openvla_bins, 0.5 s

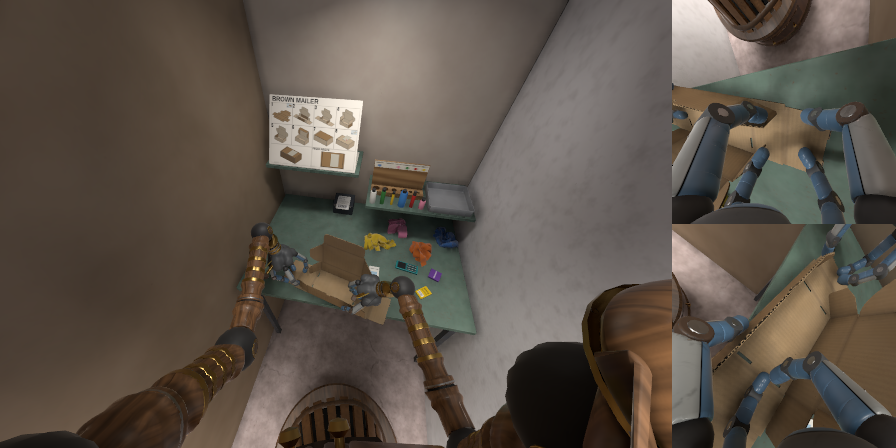R 66 295 986, -58 27 77, 38 -75 54, 136, tips 0 -78 180, -13 0 156, 1 78 179, -45 1 177. L -191 238 1048, 35 72 60, -88 48 -6, 72, tips 0 46 179, 46 1 179, 0 -46 179, -46 0 179. Base. Head -8 47. Camera 973, 0 -68 -74

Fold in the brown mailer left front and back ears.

128 128 128 128 128 128 158 128 128 128 128 128 128 128 128 128 128 128 128 174 124 132 123 137 124 94 128 128 128 127 127 128 128 128 128 128 128 128 128 128 128 128 128
